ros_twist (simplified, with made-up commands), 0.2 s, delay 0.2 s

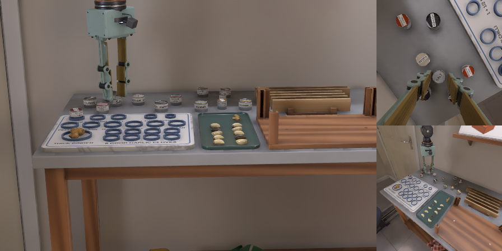R 740 -551 48, 0 0 -100, -77 64 0, 46. Camera -1024 -741 472, 96 -1 -29, -2 -100 -1

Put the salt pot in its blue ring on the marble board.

twist: {linear: {x: -0.001, y: -0.003, z: -0.005}, angular: {x: 0.00, y: 0.00, z: 0.00}}
gripper: {position: 0.046}
